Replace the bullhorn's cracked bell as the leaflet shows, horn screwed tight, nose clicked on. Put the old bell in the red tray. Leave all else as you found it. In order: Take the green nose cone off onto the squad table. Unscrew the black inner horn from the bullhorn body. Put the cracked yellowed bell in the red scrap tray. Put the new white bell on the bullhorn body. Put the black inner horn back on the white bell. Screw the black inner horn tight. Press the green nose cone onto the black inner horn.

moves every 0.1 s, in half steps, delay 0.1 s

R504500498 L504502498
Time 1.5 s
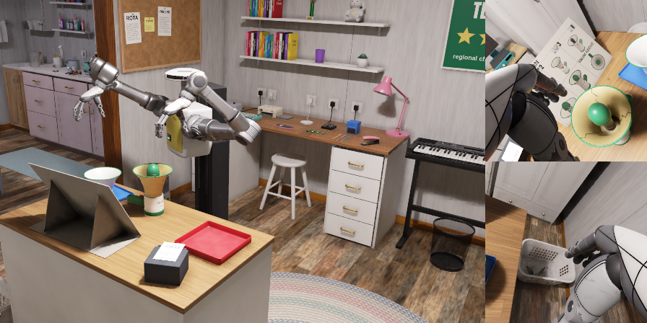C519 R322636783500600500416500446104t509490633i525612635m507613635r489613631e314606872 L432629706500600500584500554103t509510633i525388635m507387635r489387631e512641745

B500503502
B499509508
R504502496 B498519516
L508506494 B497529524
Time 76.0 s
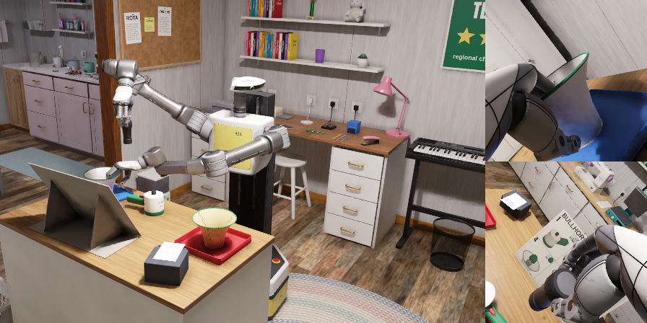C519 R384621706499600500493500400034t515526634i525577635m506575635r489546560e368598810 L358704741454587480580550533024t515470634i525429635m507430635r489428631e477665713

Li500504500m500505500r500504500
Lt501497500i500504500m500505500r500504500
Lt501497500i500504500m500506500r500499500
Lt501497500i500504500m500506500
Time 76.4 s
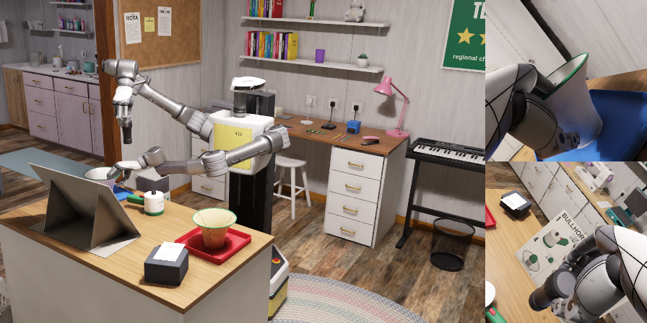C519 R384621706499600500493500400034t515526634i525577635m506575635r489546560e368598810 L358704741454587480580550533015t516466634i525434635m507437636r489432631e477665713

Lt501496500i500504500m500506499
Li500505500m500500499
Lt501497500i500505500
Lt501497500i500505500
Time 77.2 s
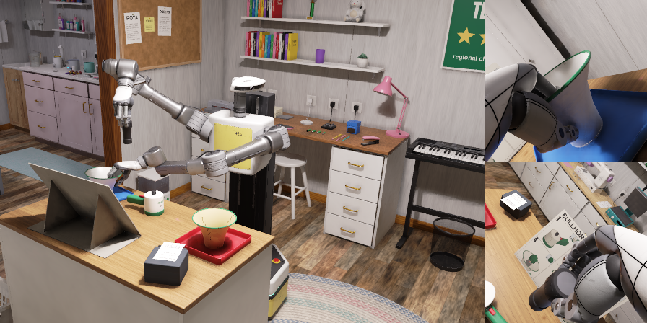C519 R384621706499600500493500400034t515526634i525577635m506575635r489546560e368598810 L358704741454587480580550533003t517459634i525439635m507439635r489429631e477665713

Lt501488495i498510497m500504498
Lt501489497i499508498m500503499r500501500
Lt501488496i499508497r500502499
Lt501488496
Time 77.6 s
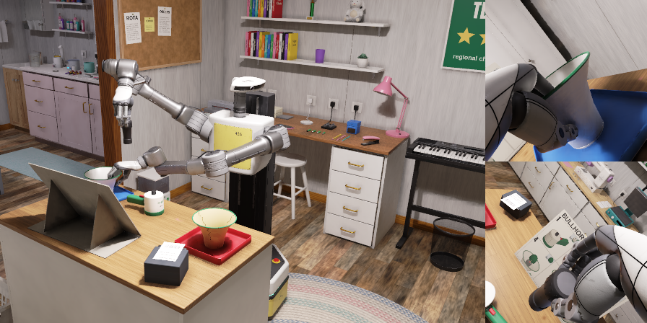C519 R384621706499600500493500400034t515526634i525577635m506575635r489546560e368598810 L358704741454587480580550533000t517458633i525442635m507440634r489430631e477665713

L502490502t501487495i498510496m499503498
L502476502t501487495
L502456500t501486495
Rm500479491 L506444498t501486495m500503499
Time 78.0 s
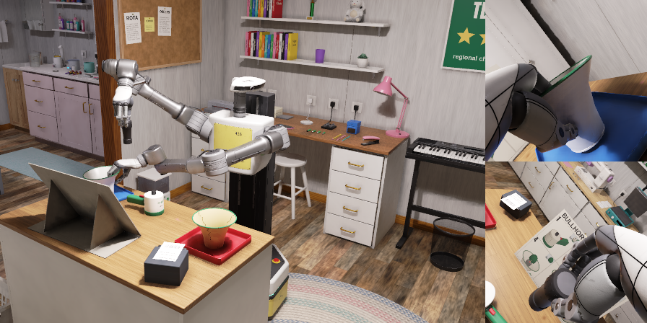C519 R384621706499600500493500400034t515526634i525577635m506575635r489546560e368598810 L358699741454587480580550533000t517457633i525442635m506441634r489431631e477663713

L518440493500498502500t501484494i497512496m500504499e507454486
L535442486500496502500t501482493i497513495e517460477
L557452473498492502500t501482493m500505498e536468464
L580462460498488504500t501482493e550478450
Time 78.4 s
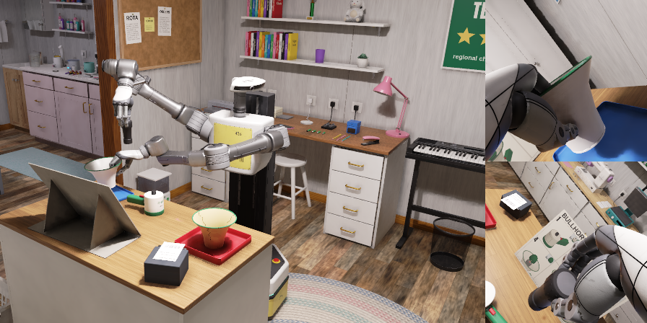C519 R384621706499600500493500400034t515526634i526576635m507575635r489546560e368598810 L364688738454586479578551536000t517457633i525442636m506441635r489431631e482655707

L594470452498484504500t501482493e561484447
L598472453498484504500t501482493e564488449
L598474453498484504500t501482493e568484451
L598476451496484502500t501482493e568482457
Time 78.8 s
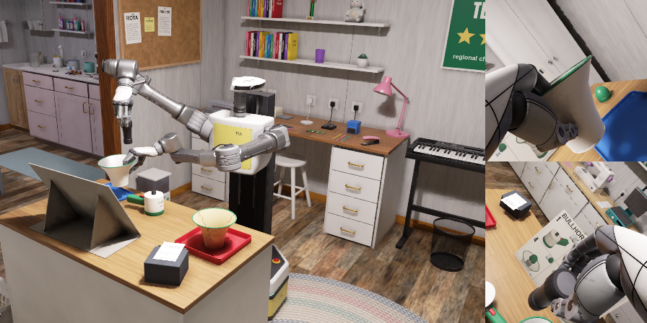C519 R384621706499600500493500400034t515526634i526576635m507575635r489546560e368598810 L383681728453584473572554543000t517457633i525442636m506441635r489431631e495653696

L598476451496482502500t501482493e568482461
L598472451498482502500t501482493e572486461
L598474453498484504500t501482493e574486467
L596474452496484504500t501482493r500501500e573482471
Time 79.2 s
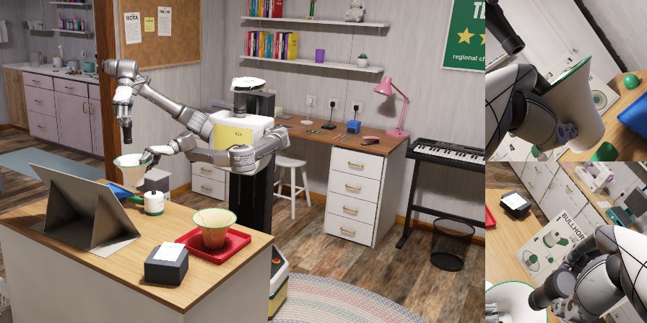C519 R384621706499600500493500400034t515526634i526576635m507575635r489546560e368598810 L401676718454583467566556549000t517457633i525442636m506441635r489431631e506651690

L586480458496486502500t501482493i498513494
L572484465498488500500t500482493
L553488474498490500500t500482493
L535492484t500482493
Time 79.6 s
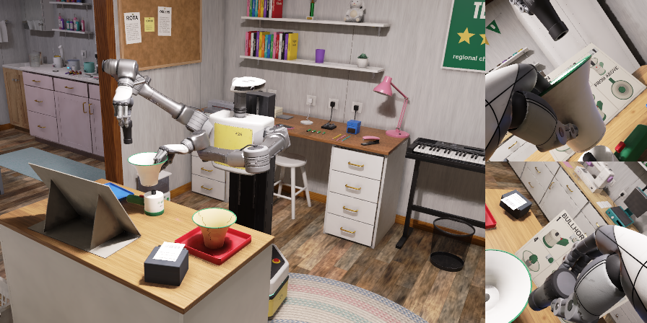C519 R384621706499600500493500400034t515526634i526576635m507575635r489546560e368598811 L417672710456581462561559554000t517457633i525442635m506441635r489430631e520649685

L518496493498496500500t500482493
L508500498t500482493
Lt500482493
Lt500482493
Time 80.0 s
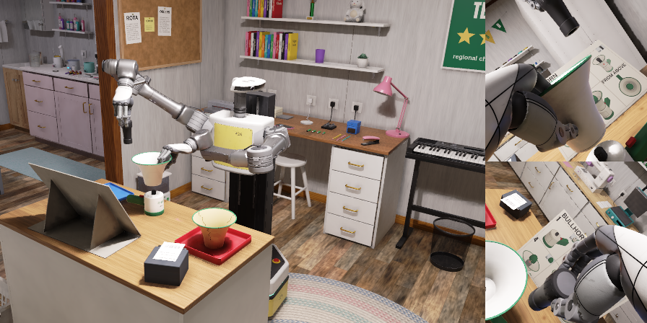C519 R384621706499600500493500400034t515526634i526576635m507575635r489546560e368598811 L420671708457581460559559555000t517457633i525442635m506441635r489430631e524648684

L504504500t500482493
L506514500496500502500t500482493e502502500
L508526502492500504500t500482493
Rt509539485 L510530502492500504500t500482493
L508530502494500502500t500482493
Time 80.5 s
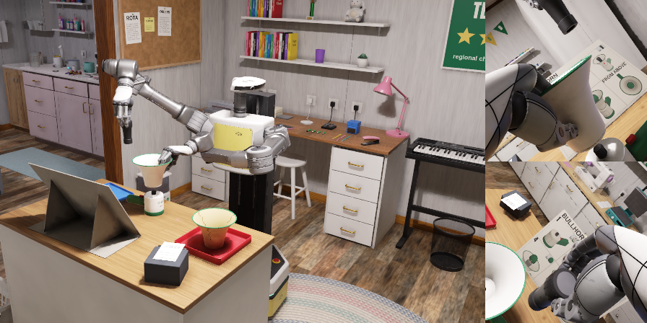C519 R384621706499600500493500400034t515526634i526576635m507575635r489546560e368598811 L421674708456579457559562553000t517457633i525442635m506441635r489430631e524651684

Rt509539485 L506526502t500482493
Rt509539485 L504520502t500482493
Rt509539485 L504518500t500482493
Rt509539485 L502520500t500482493e500506498
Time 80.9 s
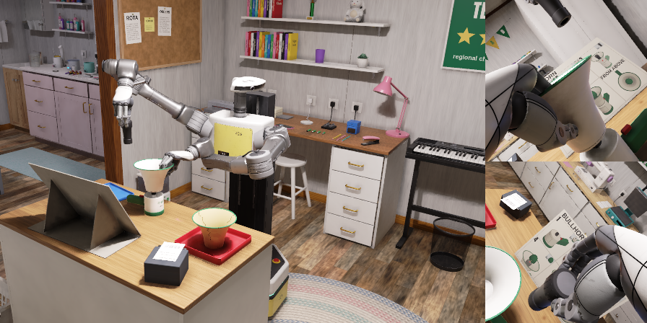C519 R384621706499600500493500400034t515526634i526576635m507575635r489546560e368598811 L421679708456578455558563551000t517457633i525442635m506441635r489430631e524655684

Rt509539485 L502522500t500482493e500508500
Rt509539485 L502520502t500482493e500510500
Rt510539485 L504512502t500482493e500508500
Rt510539485 Lt500482493e500504500
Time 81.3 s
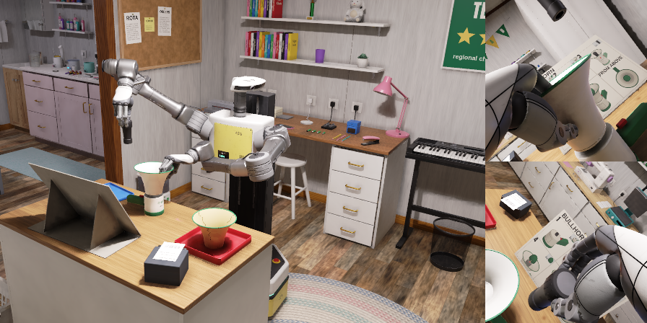C519 R384621706499600500493500400034t515526634i526576635m507575635r489546560e368598811 L421683708456578455558563551000t517457633i525442635m506441635r489430631e524657684

Rt510539485 Lt500482493
Rt510539485 Lt500482493
Rt510539485 Lt500482493
Rt510539485 L502500498502500500500t500482493
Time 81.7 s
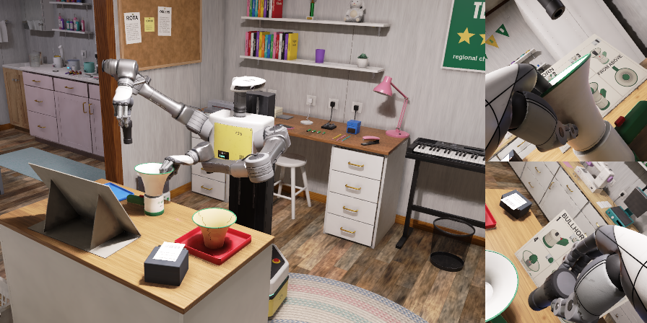C519 R384621706499600500493500400034t515526634i526576635m507575635r489546560e368598811 L421683708456578455558563551000t517457633i525442635m506441635r489430631e524657684

Rt510539485 L500500496506500498500t500482493
Rt510539485 L500500496510500496500t500482493
Rt510539485 L500500498510500496500t500482493i497513495
Rt510539485 Lt500482493
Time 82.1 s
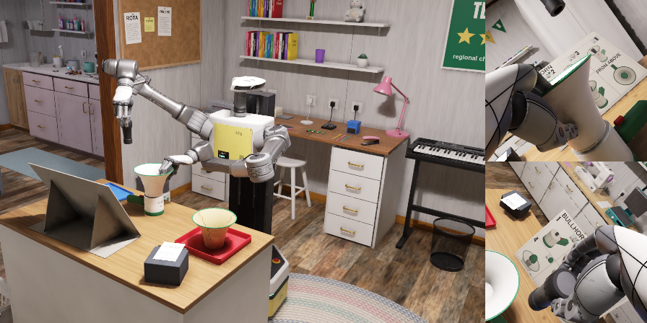C519 R384621706499600500493500400034t515526634i526576635m507575635r489546560e368598811 L421684708457580459559560554000t517457633i525442635m506441635r489430631e524657684

Rt510539485 Lt500483493
Rt510539485 Lt500483493i497514494
Rt510539485 Lt500482493
Rt510539485 Lt500487495i498510496m500503498
Rt511539485 L504500500t500495499i499503499m500501500r500501500
Rt511539485 L504498500t500501500i500499500m500499500r500499500
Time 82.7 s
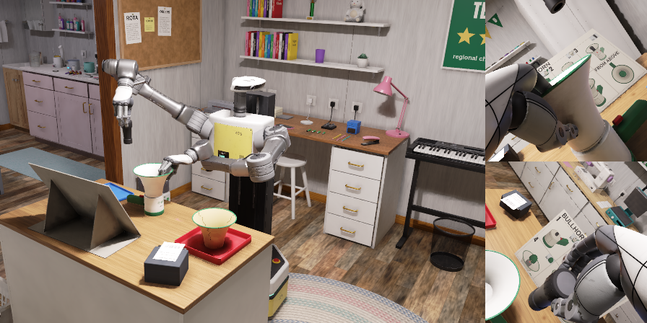C519 R384621706499600500493500400034t515526634i526576635m507575635r489546560e368598811 L421683707458582461560558555000t517458634i525442636m506441635r489430631e525657684

Rt511539485 L502496500
Rt511539484m498479490 L502494502i500499500m500499500r500499500e502486500
Rt511539484 L504490502t500500499m500499500r500498500
Rt511539485 L504490502t500502500i500497500m500497500r500497500
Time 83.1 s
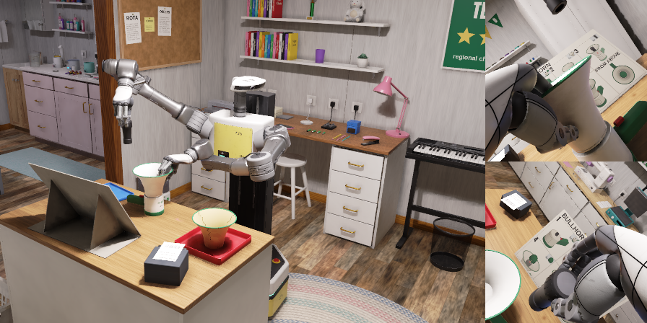C519 R384621706499600500493500400034t515526634i525577635m506575634r489546560e368598811 L421682707457581461560558555003t517460634i525440636m506439635r489429631e525656683

Rt511539485 L504490502t499508500i500492500m500494500r500493500
R506502500t511540484m501480491 L504488502502500498500t498511500i500489499m500490500r500491500
R518508497t511540484 L510480508504500494500t498512500i500488499m500489500r500489500
R534516496t511540484 L515470515506500492500t499507500i500492500r500494500
